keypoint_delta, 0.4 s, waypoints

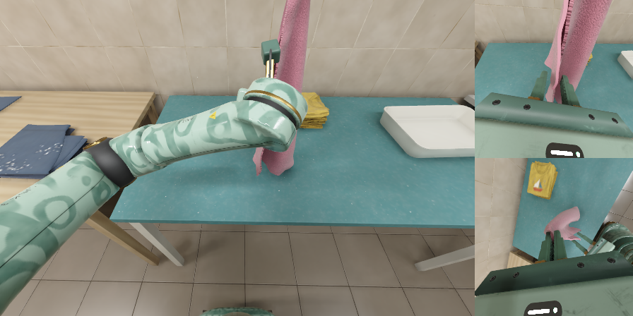R 105 22 422, 16 91 37, 52 24 -82, 3. L 69 236 370, 15 47 87, 97 12 -23, 27. Base. Head 0 49. Camera 566, 0 75 66, 100 0 0

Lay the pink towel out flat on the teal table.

R500500500497498503502500496 L500500500496500501505501499 B500500500 E500500
